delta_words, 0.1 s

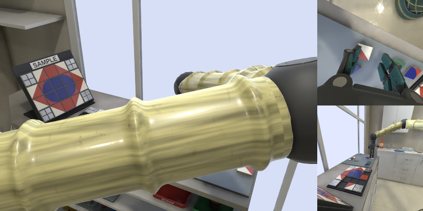R 89 568 699, -1 100 1, -95 -1 32, 58. Camera 630, 0 50 87, 100 -1 0

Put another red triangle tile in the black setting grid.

R right 16 down 5 near 6 tipaway 0
